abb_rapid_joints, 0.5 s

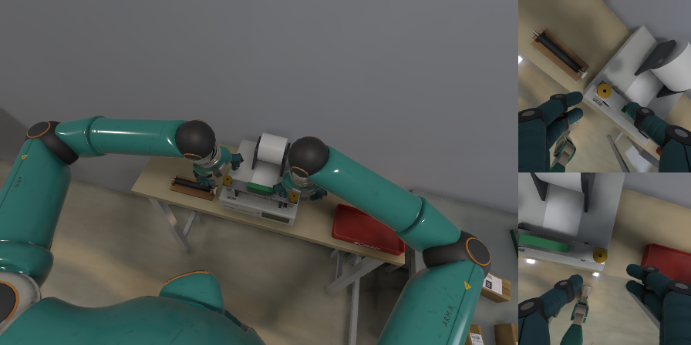R joints 83 50 -54 114 73 -103 149, 465 -118 977, 24 -4 -97, 28 -95 11, 54, tips 0 -36 146, 12 35 147, -12 35 147. L joints 85 50 -57 117 69 -97 -148, 467 93 977, 33 -2 -94, 61 -76 23, 54, tips 0 36 146, 12 -35 147, -12 -35 147. Torso joints 465. Base. Camera 107 -89 1586, 54 12 -84, 27 -96 4
T_ROB_R: MoveAbsJ [82.9,49.7,-53.6,113.9,73.4,-102.6,149.2], vmax, fine, tool0;
T_ROB_R: g_MoveTo 54.2;
T_ROB_R: Set_thumb [0.0,-36.2,145.7];
T_ROB_R: Set_index [11.5,35.1,146.5];
T_ROB_R: Set_middle [-11.5,35.1,146.5];
T_ROB_L: MoveAbsJ [84.8,49.6,-57.4,117.3,69.4,-96.7,-148.2], vmax, fine, tool0;
T_ROB_L: g_MoveTo 54.1;
T_ROB_L: Set_thumb [0.0,35.9,145.9];
T_ROB_L: Set_index [11.5,-35.3,147.0];
T_ROB_L: Set_middle [-11.5,-35.3,147.0];
Set_torso [465.4];
Set_base [0.0,0.0,0.0];

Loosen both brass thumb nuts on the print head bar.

T_ROB_R: MoveAbsJ [85.4,44.2,-56.9,93.8,82.9,-100.7,157.4], vmax, fine, tool0;
T_ROB_R: g_MoveTo 34.4;
T_ROB_R: Set_thumb [0.0,-29.7,145.7];
T_ROB_R: Set_index [11.5,28.9,147.0];
T_ROB_R: Set_middle [-11.5,28.9,147.0];
T_ROB_L: MoveAbsJ [85.9,42.7,-57.7,93.8,82.8,-99.1,-157.6], vmax, fine, tool0;
T_ROB_L: g_MoveTo 10.6;
T_ROB_L: Set_thumb [0.0,6.6,137.5];
T_ROB_L: Set_index [11.5,-11.2,142.0];
T_ROB_L: Set_middle [-11.5,-11.2,142.0];
